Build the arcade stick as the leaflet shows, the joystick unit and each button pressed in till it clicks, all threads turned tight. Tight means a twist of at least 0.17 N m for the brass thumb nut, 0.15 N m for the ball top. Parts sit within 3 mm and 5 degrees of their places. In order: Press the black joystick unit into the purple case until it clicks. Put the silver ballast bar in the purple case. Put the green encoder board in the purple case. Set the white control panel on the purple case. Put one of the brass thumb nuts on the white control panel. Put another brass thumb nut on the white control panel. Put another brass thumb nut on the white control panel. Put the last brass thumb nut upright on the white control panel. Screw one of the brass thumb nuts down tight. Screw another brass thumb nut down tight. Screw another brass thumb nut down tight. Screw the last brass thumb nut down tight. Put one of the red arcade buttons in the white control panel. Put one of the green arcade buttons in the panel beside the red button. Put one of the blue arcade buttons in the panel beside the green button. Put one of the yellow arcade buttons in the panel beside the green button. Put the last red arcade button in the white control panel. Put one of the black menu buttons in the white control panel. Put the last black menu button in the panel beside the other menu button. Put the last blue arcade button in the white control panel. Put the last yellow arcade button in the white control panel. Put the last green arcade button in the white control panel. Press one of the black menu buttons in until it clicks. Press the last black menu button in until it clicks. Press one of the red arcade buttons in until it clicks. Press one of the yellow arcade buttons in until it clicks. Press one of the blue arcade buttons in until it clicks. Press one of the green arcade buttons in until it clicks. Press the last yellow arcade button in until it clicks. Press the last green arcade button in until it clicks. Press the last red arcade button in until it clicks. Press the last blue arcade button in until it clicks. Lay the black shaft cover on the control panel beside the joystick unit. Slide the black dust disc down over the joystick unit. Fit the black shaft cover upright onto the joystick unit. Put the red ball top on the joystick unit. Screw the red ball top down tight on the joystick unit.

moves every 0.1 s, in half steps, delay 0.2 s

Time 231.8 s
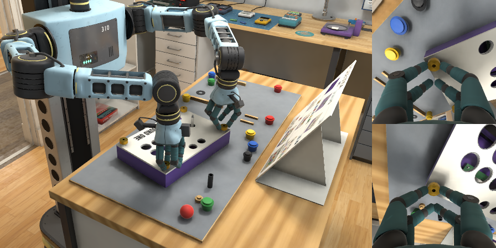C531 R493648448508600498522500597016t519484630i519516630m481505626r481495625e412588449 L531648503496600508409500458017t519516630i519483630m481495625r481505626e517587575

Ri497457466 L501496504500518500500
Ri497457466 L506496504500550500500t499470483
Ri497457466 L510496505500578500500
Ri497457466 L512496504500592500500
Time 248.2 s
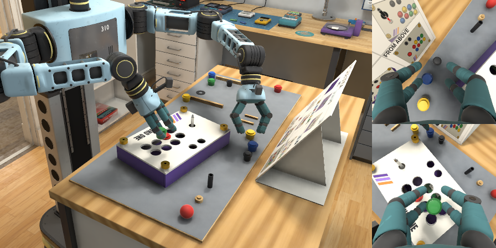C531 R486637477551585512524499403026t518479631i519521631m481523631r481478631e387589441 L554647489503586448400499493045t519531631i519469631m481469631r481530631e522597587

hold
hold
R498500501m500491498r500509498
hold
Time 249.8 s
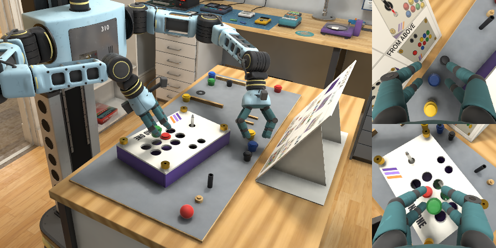C531 R484638480550585514526500403026t518479631i519521631m481522632r481478631e386590441 L556650489503585448400500493045t519531631i519469631m481469631r481530631e522598587

R499514503501500497500 L496526499
R498526501501500496500 L496546499
R498530501 L496548499
R498524501m500488496r500511496 L496534501t500495500i500505500m500505500r500496500
R498520501
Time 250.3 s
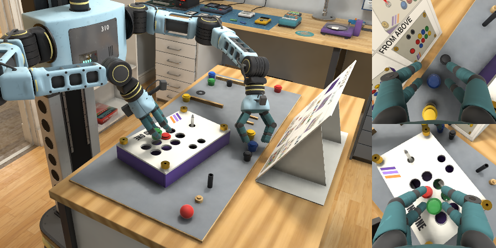C531 R484642480552584514526500403026t518479631i519521631m481522632r481478631e386591441 L556656488503585448400500493045t519531631i519469631m481469631r481530631e521601586

R498516501 L499506503499500498500t500495500m500505500r500496500
R498514501r500512496 Lt500495500i500505500m500505500r500496500
R498510501t500494500i500506500m500494497r500506497 Lt500495500i500505500m500505500r500496500
R499508503t500491500i500509500m500498498r500502498 Lm500505500r500496500
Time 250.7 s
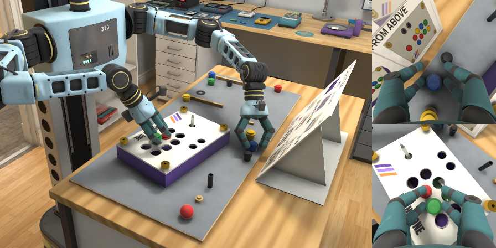C531 R484646480552584514526500403026t518479631i519521631m481522631r481477631e386593441 L556658488504585448400500493035t519525631i519474631m481474631r481527631e521602586

Rm500500498r500501498 Lt500496499i500505499m500505499r500495499
Rm500501498r500500499 Lt500489496i500516495m500517494r500483495
Rm500502499r500499499 Lt500501500i500501500m500502500r500497500
Rm500502500r500498500 Lt500503501
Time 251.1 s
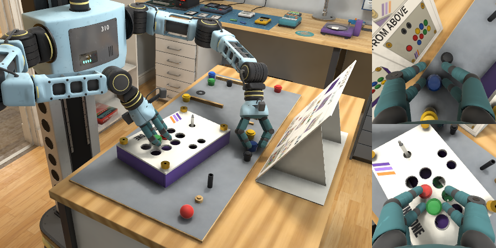C531 R484647480552584514526500403042t518471631i519529631m481524630r481476630e386593441 L556658488504585448400500493022t519519630i519481630m481478631r481523631e521602586

Rm500503500r500497500
Rm500504501r500495501 Lr500497500
R498496501m500505501 L496496501r500496500
R497482497r500496501 L494478502m500503499
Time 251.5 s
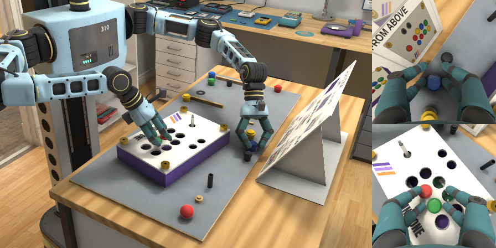C531 R484647480552584514526500403043t518470631i519530631m481526630r481474630e386593441 L556658488504585448400500493026t519521631i519480631m481477632r481523631e521602586

R490466491m500502501 L489456500m500504499r500496500
R473458472 L466434493500498500500
R453460447 L440424486500496500500r500496499
R438464427 L411424477500494500500m500505499r500495499
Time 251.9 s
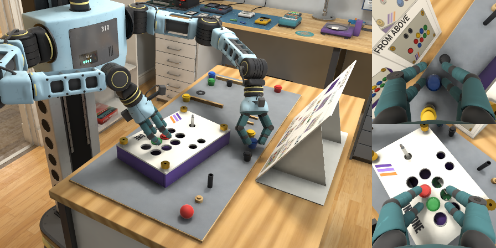C531 R483642478552584514526500403043t518470631i519530631m481530631r481470631e383592441 L554652488504585448400500493026t519522631i519479631m481477631r481523632e522599587

R429468415 L392432471501492502500e498454494
R425472410 L380446467501490502500e495456485
R424474408 L375456466501488502500m500506499r500495498e491458476
R428476413 L373466465500488500500
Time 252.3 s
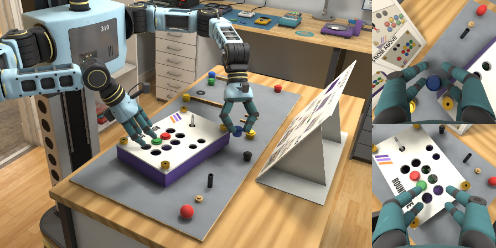C531 R471636464552584514526500403043t518470631i519530631m481530631r481470631e366592442 L537640483507585448401500488026t519522631i519479631m481477631r481523632e522590588

R433480420 L373472465500488500500
R445484435 L371480466500488500500m500506498r500494498
R458488449 L371488466501490502500
R475492473 L375498466499490503500m500507498
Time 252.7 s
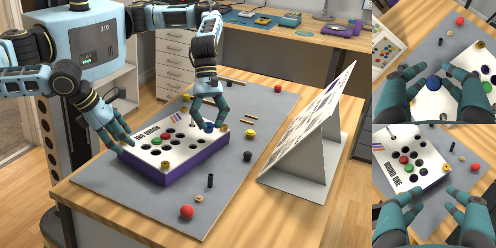C531 R459632449552584514526500403043t518470631i519530631m481530631r481470631e354593446 L514634476511585449402501480026t519522631i519479631m481477632r481523631e519584580

R490496489 L385508469498492501500
L412520479498494501500
L438526486m500507498r500493498
L466522495
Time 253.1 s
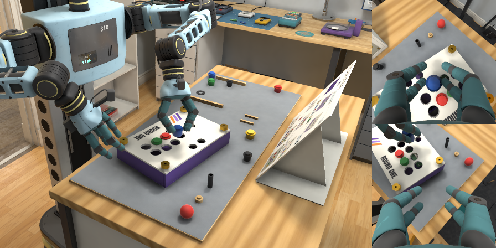C531 R456632445552584514526500403043t518470631i519530631m481530631r481470631e351593447 L493636470514585449403500474026t519522631i519479631m481477631r481523631e514582569

Lm500508498
L497502503500500500500
hold
Lr500492498
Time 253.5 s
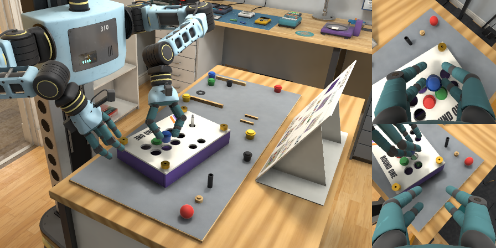C531 R456632445552584514526500403043t518470631i519530631m481530631r481470631e351593447 L489638469514585449404500474026t519522631i519479631m481477631r481523631e513583567

hold
Lm500509498
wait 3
Lm500509498r500491498
L501500504
hold
hold
Lm500510497
hold
Lr500490498
L499502503
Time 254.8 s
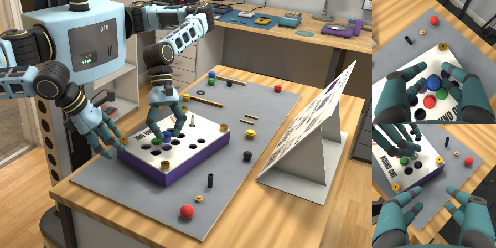C531 R456632445552584514526500403043t518470631i519530631m481530631r481470631e351593447 L489639469514585449404500474026t519522631i519479631m481478631r481523631e513583567

L501514502
L503526501503500501500
L503528501m500510497
L501524502r500489497
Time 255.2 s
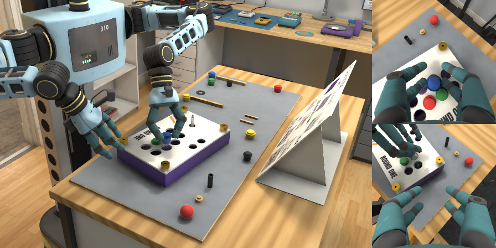C531 R456632445552584514526500403043t518470631i519530631m481530631r481470631e351593447 L489641469514585450404500474026t519522631i519479631m481478631r481523632e513584566

L499518503
L499516503
L499512503
L499510504t500506500i500493500m500504498r500495497
